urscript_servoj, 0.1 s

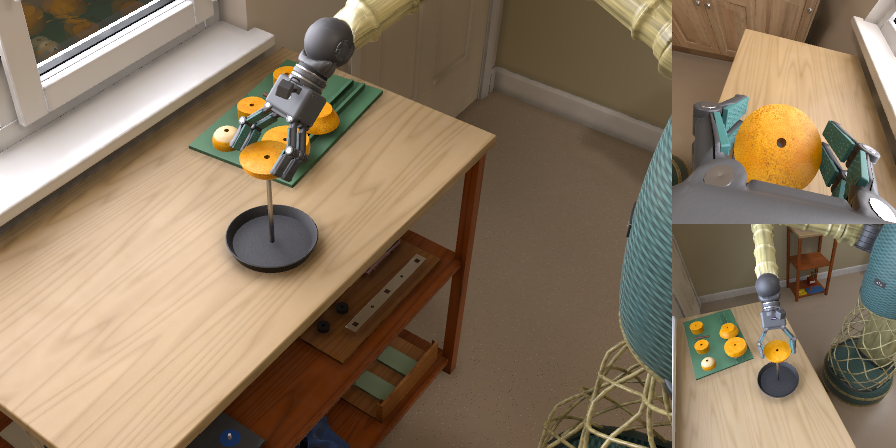R joints 108 35 69 101 109 31 -9, 815 62 209, 28 66 -69, 92 -40 -1, 94. Torso joints 597. Camera 231 1165 1195, 28 -68 -67, -93 -38 0
servoj([1.8844, 0.6042, 1.2010, 1.7626, 1.9105, 0.5442, -0.1516])
rq_move(42)
set_torso([0.597])

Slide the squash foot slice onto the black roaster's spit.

servoj([1.8813, 0.6079, 1.1976, 1.7666, 1.9060, 0.5394, -0.1522])
rq_move(57)
